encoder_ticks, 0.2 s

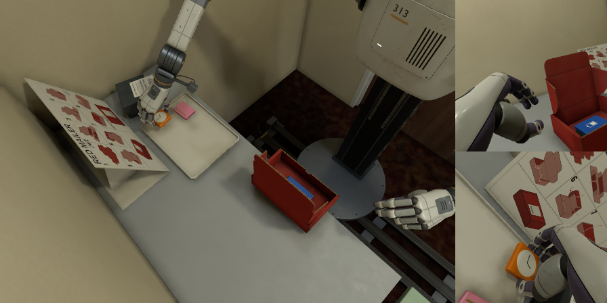R joints 85 70 -118 83 62 -23 26, 581 -503 882, 4 -18 -98, 99 13 2, 49, tips 15 14 124, 21 79 125, 4 79 126, -13 73 121, -28 74 109. L joints 45 87 -105 137 -84 -42 160, 367 194 988, 47 -61 -64, -77 9 -64, 26, tips 15 -26 124, 24 -67 125, 6 -68 125, -10 -40 66, -21 -39 59. Torso joints 765. Base. Camera 760 143 1725, -27 -39 -88, -74 67 -8
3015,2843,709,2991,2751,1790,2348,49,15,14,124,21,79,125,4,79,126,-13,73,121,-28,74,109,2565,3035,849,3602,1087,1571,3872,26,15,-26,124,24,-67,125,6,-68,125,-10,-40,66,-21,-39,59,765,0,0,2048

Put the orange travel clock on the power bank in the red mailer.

3068,2906,710,3100,2794,1761,2228,34,17,41,119,21,65,123,4,68,123,-13,72,121,-28,74,109,2565,3035,849,3602,1088,1571,3872,27,15,-27,124,23,-68,125,6,-68,125,-10,-40,66,-21,-39,59,765,0,0,2048
